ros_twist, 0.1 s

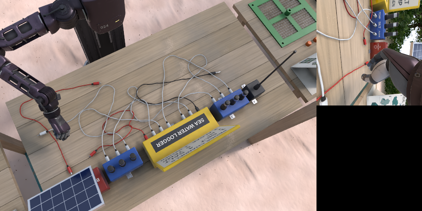R 435 -418 87, 23 -55 -80, 88 48 -7, 15, tips 13 20 104, 13 59 105, 5 36 62, -8 34 55, -18 33 49. Base. Camera 814 -220 1231, -24 20 -95, 50 87 6

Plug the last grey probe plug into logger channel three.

twist: {linear: {x: -0.177, y: -0.155, z: -0.028}, angular: {x: -0.05, y: -0.19, z: -1.28}}
gripper: {position: 0.015}
thumb: {thumb_x: 0.000, thumb_y: 0.000, thumb_z: 0.000}
index: {index_x: 0.000, index_y: 0.000, index_z: 0.000}
middle: {middle_x: 0.000, middle_y: 0.000, middle_z: 0.000}
ring: {ring_x: 0.000, ring_y: 0.000, ring_z: 0.000}
little: {little_x: 0.000, little_y: 0.000, little_z: 0.000}
cmd_vel: {linear: {x: 0.000, y: 0.000}, angular: {z: 0.00}}
